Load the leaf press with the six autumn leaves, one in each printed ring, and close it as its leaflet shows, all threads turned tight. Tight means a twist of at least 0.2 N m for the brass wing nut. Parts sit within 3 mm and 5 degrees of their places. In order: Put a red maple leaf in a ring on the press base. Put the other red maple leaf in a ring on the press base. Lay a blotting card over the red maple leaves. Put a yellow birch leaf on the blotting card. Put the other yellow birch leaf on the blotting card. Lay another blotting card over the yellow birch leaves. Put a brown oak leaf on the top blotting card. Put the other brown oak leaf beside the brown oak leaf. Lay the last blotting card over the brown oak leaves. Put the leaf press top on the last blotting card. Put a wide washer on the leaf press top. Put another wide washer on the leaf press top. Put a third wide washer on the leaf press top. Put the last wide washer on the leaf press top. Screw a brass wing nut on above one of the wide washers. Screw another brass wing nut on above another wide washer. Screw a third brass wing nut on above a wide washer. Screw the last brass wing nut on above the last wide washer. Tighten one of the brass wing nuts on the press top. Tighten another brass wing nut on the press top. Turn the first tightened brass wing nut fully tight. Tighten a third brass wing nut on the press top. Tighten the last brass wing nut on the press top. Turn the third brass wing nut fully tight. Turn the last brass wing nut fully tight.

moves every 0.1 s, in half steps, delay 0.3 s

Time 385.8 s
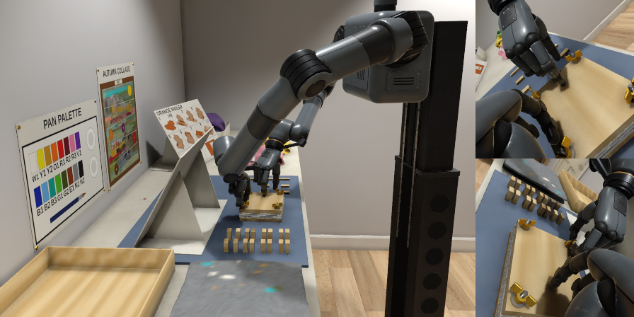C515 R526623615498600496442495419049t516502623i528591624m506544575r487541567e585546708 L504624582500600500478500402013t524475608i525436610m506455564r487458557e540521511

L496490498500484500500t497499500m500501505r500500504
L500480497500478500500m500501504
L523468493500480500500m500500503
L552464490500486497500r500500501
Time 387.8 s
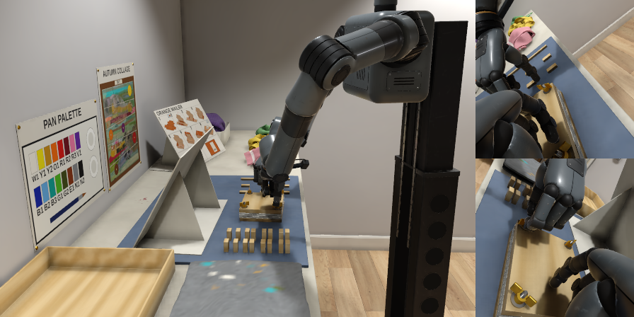C515 R526623615497600496442495419049t516502623i528591625m506544575r487541567e585546708 L531624577500600499498499400003t518468606i525440607m506456574r487460566e548515495

Ri500502501 L496502498500530500500t500496500
L496502501500544500500t501495497i500507496m500500499r500500499
L498502501502556499500t501490494i499512492m500500497r500500497
L498502501502560499500t501491495i499513492
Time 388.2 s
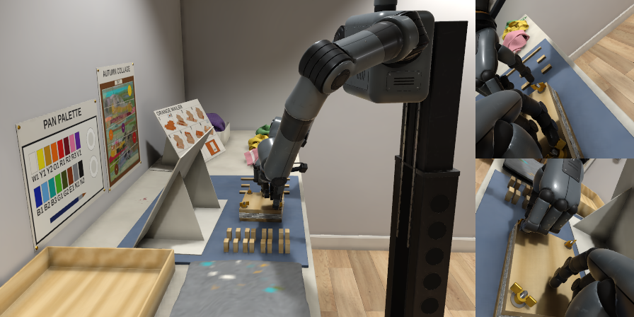C515 R526623615497600496442495419049t516502623i528591625m506544575r487541567e585546708 L531624577500600500487500401002t517467608i525441610m506456575r487460567e547516496

L500502500500560500500t499500500i500502499m500500501r500500501
L502502499500556500500t498497499i500504498m500500501r500500501
L503502497499552498500t496493498i500507496m500500498r500499499
L504502499499546498500t494491497i499509495r500500497
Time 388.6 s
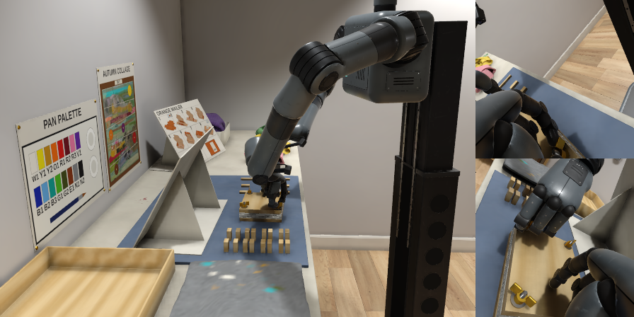C515 R526623615498600495442495419049t516502623i528590625m506544575r487541567e585546708 L530624578500600500447500415004t521469607i525441610m506456573r487460565e543516504

L505504496500540500500t493490496i499510494m500500497r500500497
L505504496502524499500t493489496m500500497r500500497
Li499511494m500500497r500500497
Ri500502500 Lt493488495i499511493m500500497
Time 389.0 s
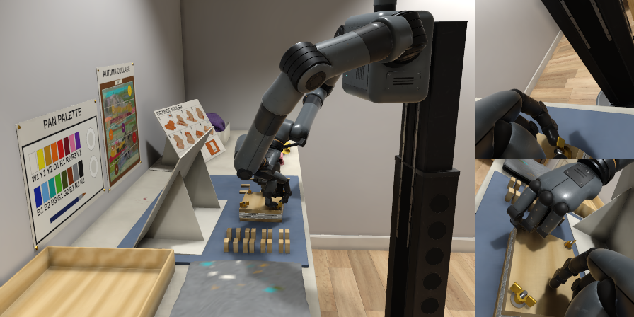C515 R526623615498600495442495419049t516502623i528591625m506544575r487541567e585546708 L530624578499600500423499436005t524469608i525440610m506456571r487460563e539517511

Li499512493m500500497r500500497
L502504496499500498500t494491497i499509495
L502504496499488498500t498497499i500503498m500500501r500500501
L500504494499474498500t500501500i500499500
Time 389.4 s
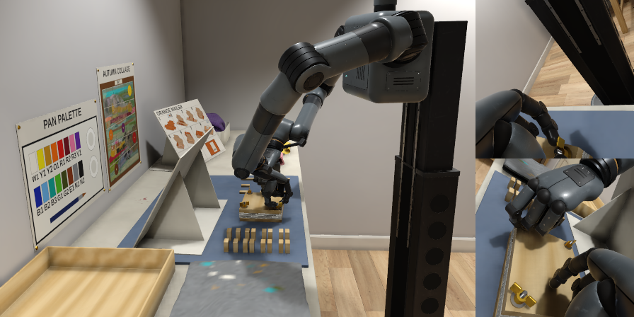C515 R526623615498600495442495419049t516502623i528590625m506544575r487541567e585546708 L531624578500600500421500439005t524470608i525440610m506456567r487460560e539517512

Ri500502500 L500504494502466499500i500498500e512494471
L500502494502464499500t501503500i500497500
L496500495500472500500t501504500i501497500
L495500497500482500500t499507501i500493500m500500501r500500501
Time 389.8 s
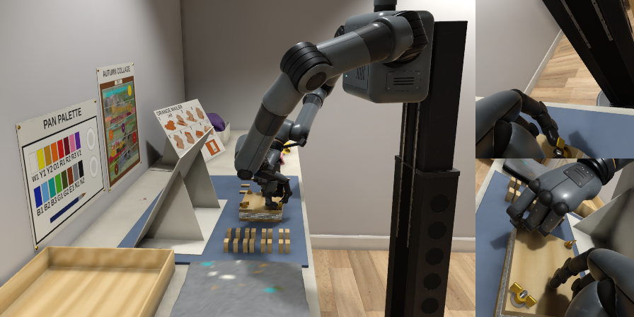C515 R526623615498600495442495419049t516502623i528591625m506544575r487541567e585546708 L531624578500600500432500427006t523470608i525440610m506456568r487460561e540516508

Ri500502500 L496500498502486499500t497510500i501489499m500500504r500500503
R503524503 L496498498502488499500t495512503i501485499m500500505r500500504
R503506503 L496498498500490500500t495513506i501486503m500500505r500500504
R501486504 L494498500500490500500t497509504i501491504r500500503
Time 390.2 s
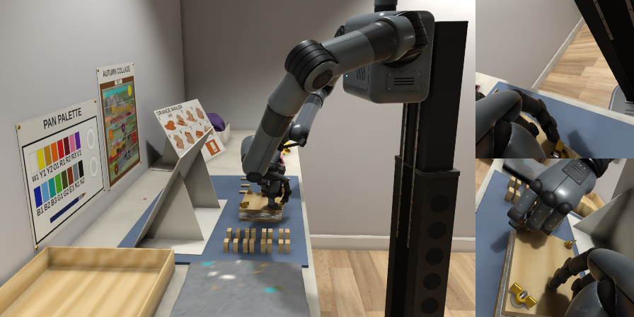C515 R526623615497600495442495419049t516502623i528590625m506544575r487541567e585546708 L531624577500600500444500417014t524475608i526434610m506456568r487460561e542515505

R501466507 L496496498500488500500t498504501m500500502
R503454519i500498500 L499490498500484500500
R516456544502504499500 L503476495500474500500
R526462567502510499500 L502462487500462500500t499500500
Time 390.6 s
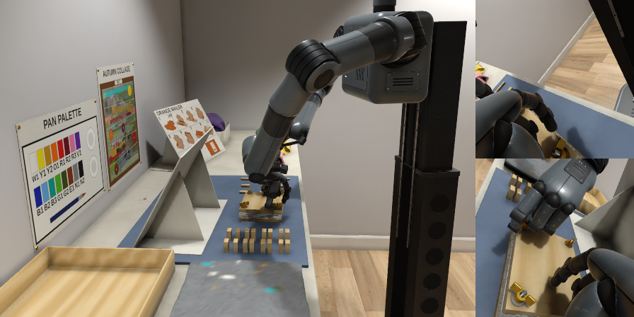C515 R526620616500600499442499419050t516502623i528593625m506544575r487541567e584543709 L530623577500600500452500412035t518489613i527418613m506456574r487460566e543515503

R531466579500516500500i500499500 L501454467500450500500
R536468579500522500500 L503452448500442500500
R541474576500524500500 L505458432500440500500
R541480570500524500500 L504466425500440500500
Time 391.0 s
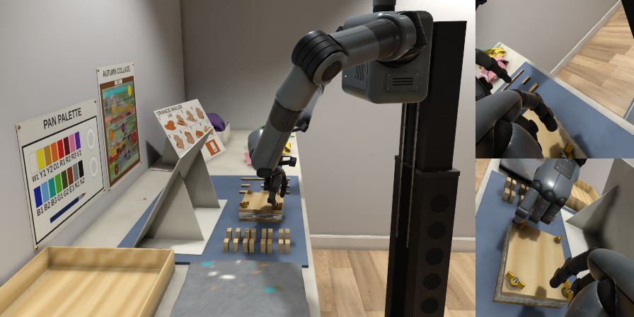C515 R531611629500600500436500423049t516502623i528591625m506544575r487541567e591530717 L531616574500600500477500403035t517489612i527418614m506456575r487460566e547508494

R537488555502516499500 L503472424500440500500
R528496539502510499500 L506478424500438500500
R514500522 L506486424500440500500
L504492425499444498500
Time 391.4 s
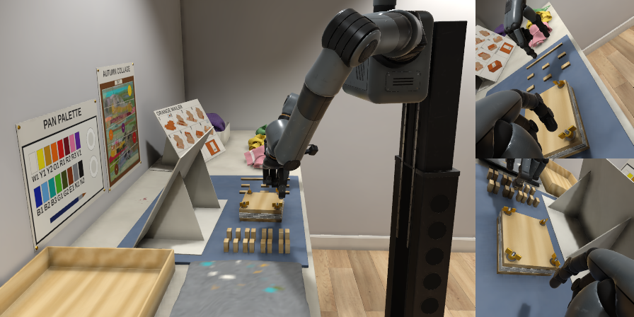C515 R539606643500600500425500434049t516502623i528591625m506544575r487541567e604514722 L531608559500600500523500403035t517489612i527418614m506456575r487460566e563499480

L503498439499454498500
L503504458498466501500
L503506476498482501500
hold
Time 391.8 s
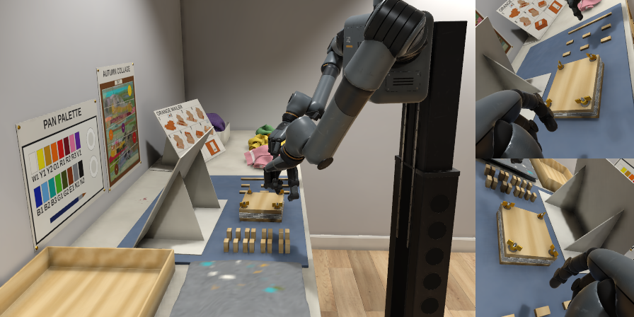C515 R541606646501600500423500436049t516502623i528591625m506544575r487541567e606512722 L532605544501600500560500420035t517489612i527418614m506456575r487460566e579496471

hold
hold
hold
hold
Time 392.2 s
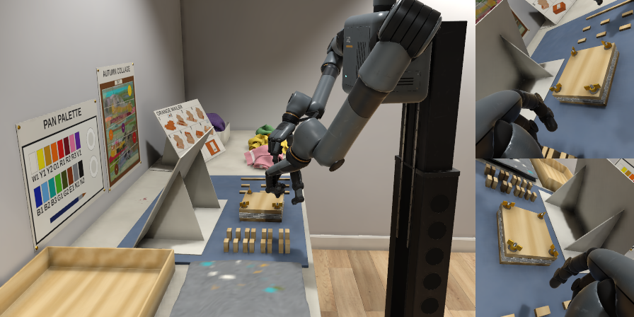C515 R541606646501600500423500436049t516502623i528591625m506544575r487541567e606512722 L533606541500600500566500425035t517489612i527418614m506456575r487460566e582496470

L503500503
L503498503
hold
hold
hold
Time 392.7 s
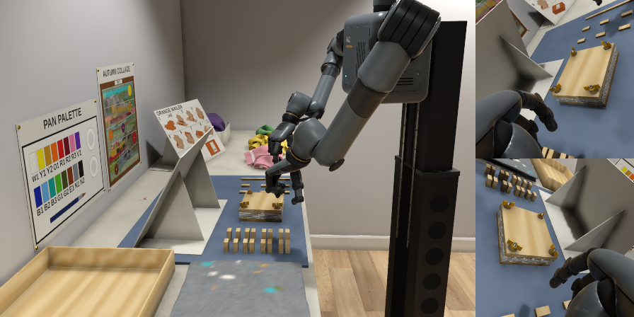C515 R541606646501600500423500436049t516502623i528591625m506544575r487541567e606512722 L533606542500600500566500425035t517489612i527418614m506456575r487460566e582496470

hold
hold
hold
hold
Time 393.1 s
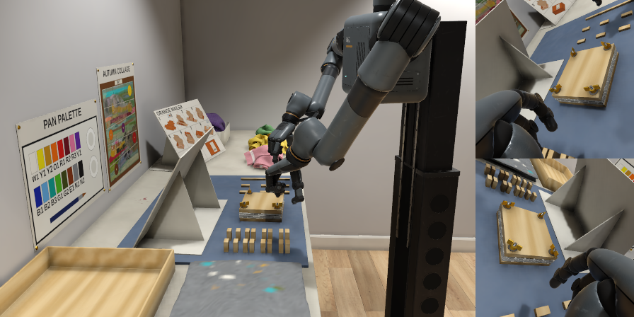C515 R541606646501600500423500436049t516502623i528591625m506544575r487541567e606512722 L533605542500600500566500425035t517489612i527418614m506456575r487460566e582496470

hold
hold
hold
hold
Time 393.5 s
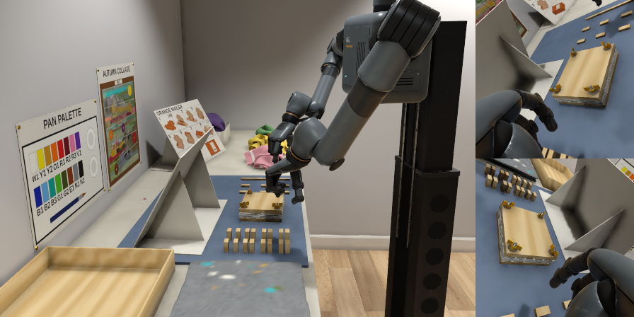C515 R541606646501600500423500436049t516502623i528591625m506544575r487541567e606512722 L533605542500600500566500425035t517489612i527418614m506456575r487460566e582496470

done
